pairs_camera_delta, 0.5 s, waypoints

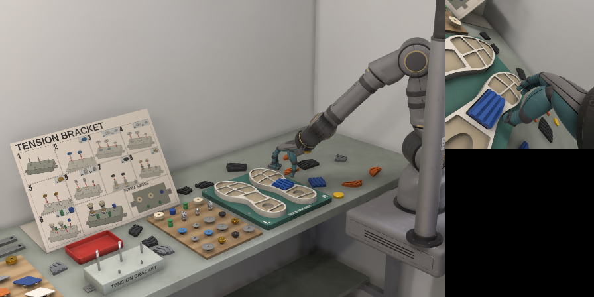R 186 63 1919, -8 87 48, -67 -40 62, 54, tips 13 6 105, 18 72 106, 4 73 106. Base. Camera 844, -4 -93 -37

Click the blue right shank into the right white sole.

position x=+15 y=+33 z=-50 rotation rx=-12.9 ry=+4.1 rz=-10.8 grip=-1 thumb thumb_x=+0 thumb_y=+1 thumb_z=+0 index index_x=+0 index_y=+1 index_z=+0 middle middle_x=+0 middle_y=+0 middle_z=+0
